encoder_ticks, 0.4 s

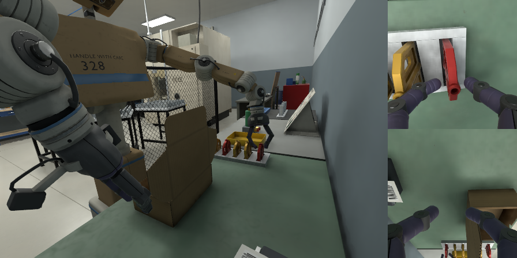R joints 90 22 -120 46 -52 41 -53, 521 -234 191, 0 42 -91, -100 0 0, 34, tips 0 -26 146, 0 25 147. L joints 72 18 -134 15 -35 43 -57, 540 395 75, 17 -16 -97, 98 9 15, 29, tips 0 24 146, 0 -23 146. Torso joints 679. Base. Camera 766 -368 377, -60 76 -26, 79 60 -8
3078,2293,685,2574,1458,2519,1444,34,0,-26,146,0,25,147,2867,2256,523,2221,1645,2541,1404,29,0,24,146,0,-23,146,679,0,0,2048

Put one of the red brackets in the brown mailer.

3077,2293,685,2574,1458,2519,1444,35,0,-26,146,0,25,146,2867,2256,526,2221,1644,2539,1402,19,0,18,146,0,-19,146,679,0,0,2048
